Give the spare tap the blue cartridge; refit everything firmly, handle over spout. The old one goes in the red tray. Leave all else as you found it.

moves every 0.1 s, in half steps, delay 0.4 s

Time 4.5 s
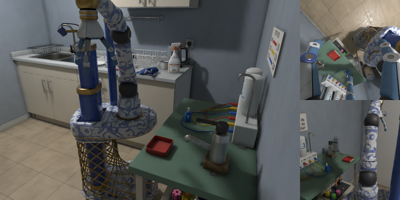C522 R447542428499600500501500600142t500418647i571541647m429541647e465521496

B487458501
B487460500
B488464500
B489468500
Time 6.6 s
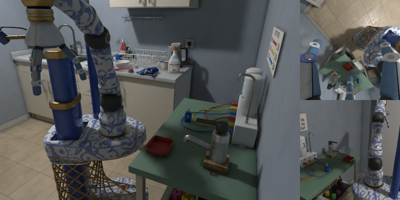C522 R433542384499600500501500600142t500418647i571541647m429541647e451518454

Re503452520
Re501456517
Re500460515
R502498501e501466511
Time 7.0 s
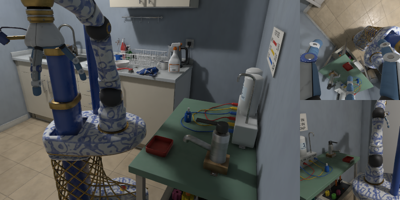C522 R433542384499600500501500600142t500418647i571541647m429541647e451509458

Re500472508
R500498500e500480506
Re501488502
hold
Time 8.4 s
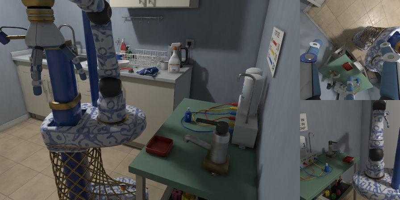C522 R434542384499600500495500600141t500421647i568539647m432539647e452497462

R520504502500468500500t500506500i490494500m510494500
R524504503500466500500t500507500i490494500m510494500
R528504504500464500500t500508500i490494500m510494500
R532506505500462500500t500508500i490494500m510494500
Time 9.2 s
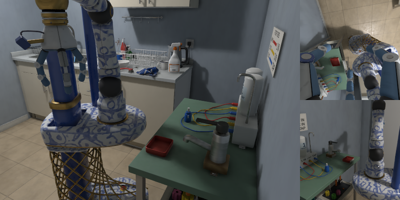C522 R442544385499600500449500586089t500442647i543525647m457525647e453497465

R534506504498462499500t500504500
R532506505500462500500t500512498i482490495m517490495
R534508504500462500500t500502500i499500500m501500500
R536506504500462500500t500503500i498499500m502499500
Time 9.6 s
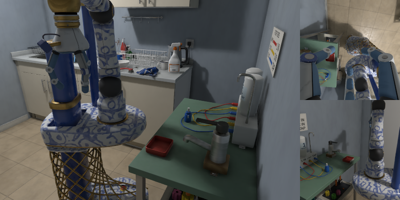C522 R450545386500600500426499568069t500453647i535520647m466520647e454496467

R534506506501462498500t500500501i508504502m492504502
R534506506501460498500
R534506504500460500500
R534506504500462500500
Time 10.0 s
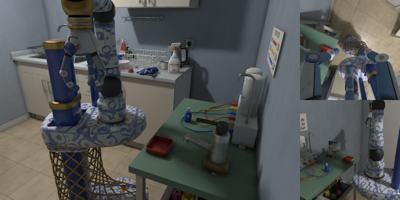C522 R457547387500600500410500544052t500461646i527516646m473516646e455496468

R534508504500462500500
R534508506500462500500
R534506506500462500500
R534506504501462498500
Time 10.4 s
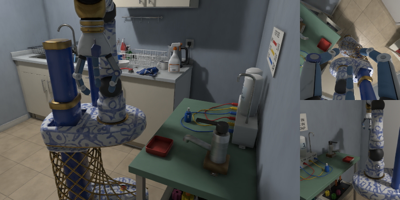C522 R465548388500600500401500516060t500462647i533518647m467518647e456496468

R534506504501462498500
R534506504500462500500
R534506504500462500500
R534508504501462498500
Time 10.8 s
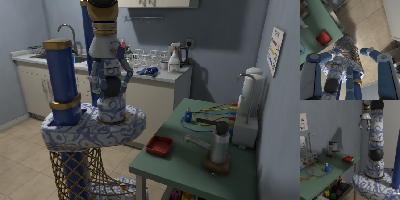C522 R472550389499600500401499488060t500462647i533518647m467519647e457496468

R534506506501460498500
R534506506498460499500
R534506504498462499500
R534506504500462500500
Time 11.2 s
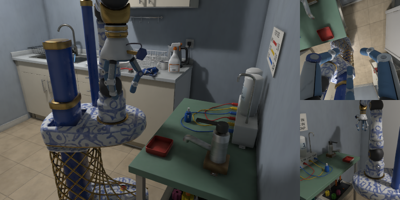C522 R480551389500600500408500460060t500462647i533518647m467519647e458496467

R536506504500462500500
R536506506500462500500
R534506506501462498500
R534508504501462498500
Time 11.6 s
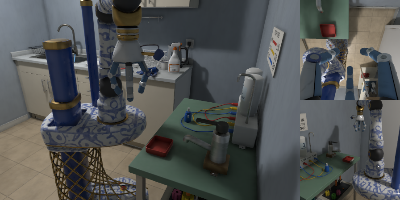C522 R487553390500600500423500436060t500462647i533518647m467519647e460497467

R534508504500462500500
R534506506500462500500e501504488
R534506506500462500500
R532506503500462500500
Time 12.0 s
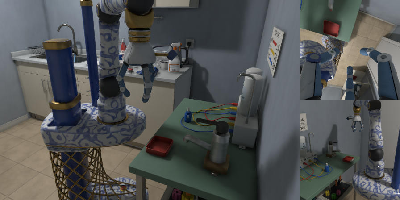C522 R495554391500600500445500417060t500462647i533518647m467519647e461497465

R536506504501460498500
R534506504501462498500
R532506503500462500500
R534506504500462500500
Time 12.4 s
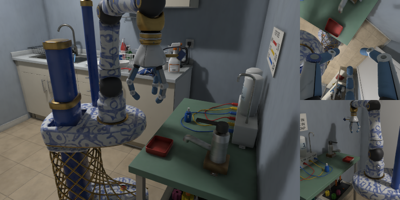C522 R502556392500600500471500404060t500462647i533518647m467519647e462498463

R534508504500462500500
R534508506500462500500
R534506506499460498500
R534506504499462498500
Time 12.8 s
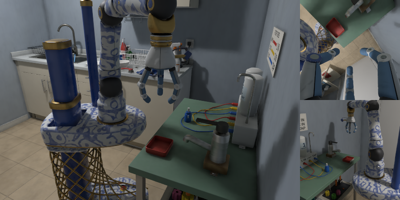C522 R509557392500600500499500400060t500462647i533518647m467519647e465499460

R534506504500462500500
R534506504500462500500
R534506504500462500500
R534506506500462500500
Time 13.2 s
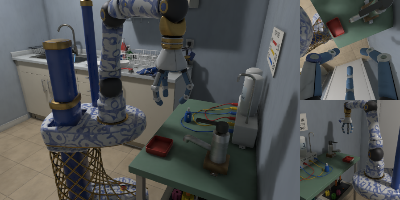C522 R517559393500600500528500404060t500462647i533518647m467519647e467500458

R534508504500460500500
R534506504501460498500
R534506506501462498500
R534506506500462500500
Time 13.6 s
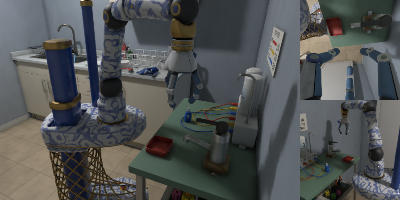C522 R524560394500600500554500416060t500462647i533518647m467519647e470502454

R534506504500462500500
R532506503500464500500
R520504502500478500500
R508502502
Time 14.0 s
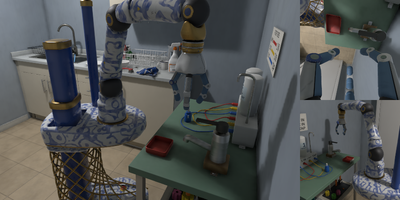C522 R531562395500600500576500435060t500462647i533518647m467519647e473504451

hold
hold
R514502502500484500500e501504490
R528504504500468500500e509510482
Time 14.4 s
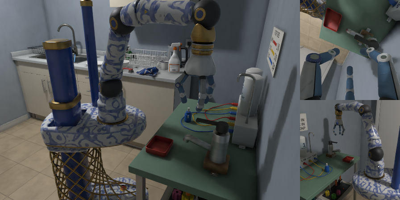C522 R537563395499600500587501452060t500462647i533518647m467519647e476506449

R535508502500462500500e516516482
R534506504501460498500
R534506506501460498500
R534506506498462499500
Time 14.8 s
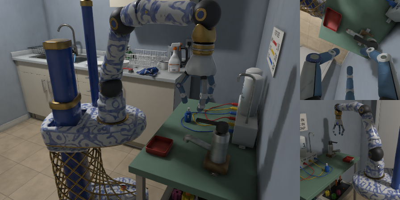C522 R539563396500600500591501459060t500462647i533518647m467518647e477507447

R534508504498462499500
R534506504500462500500
R530506502500464500500
R524506503500468500500
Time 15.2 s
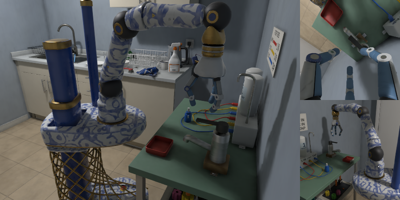C522 R546565396500600500599500487060t500462647i533518647m467518647e481510444

R518502503501470498500
R514502502501472498500
R512502501500474500500
R512502501500474500500
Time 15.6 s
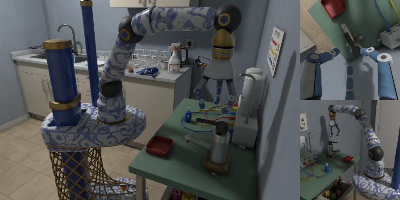C522 R553566397500600500599500514060t500462647i533518647m467518647e486514441

R514502502500474500500
R514502502500474500500
R514502502500474500500
R512502501500476500500
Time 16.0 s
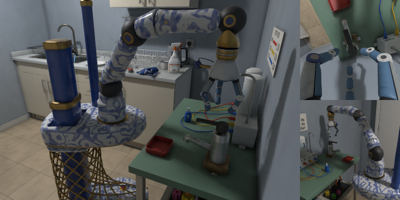C522 R556567397500600500594500534060t500462647i533518647m467518647e488516440

R506500500498486499500
R502500501
hold
hold
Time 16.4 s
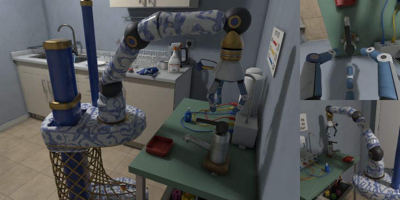C522 R559567398500600501586500551060t500462647i533518647m467518647e491518439

R501518496500498500500t500503500i498499500m502499500
R504538495500496500500t500507499i492496498m508496498
R504560495502496501500t500502500i498499500m502499500
R505570495
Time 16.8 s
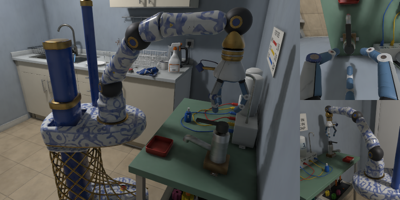C522 R560567398500600500584500555060t500462647i533518647m467518647e490518439

R503560497500498500500
R501540498t500503500i498499500m502499500
R498520499t500505500i495498500m505498500
R500510500t500505500
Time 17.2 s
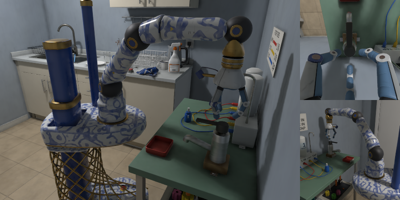C522 R560577397499600500582500557051t500466646i529516646m471516646e490519437

Rt500505500i496498500m504498500
Rt500505500i496497500m504497500
Rt500505500i496497500m504497500
Rt500505500i496497500m504497500
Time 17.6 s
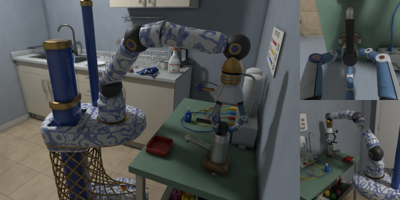C522 R561585396499600500582500557047t500469647i527516647m473516647e490519436

Rt500500499i495497500m505498500
Rt500510496i488493495m512493495
Rt500528486i467481478m532481478
Rt500541472i454474455m545474455
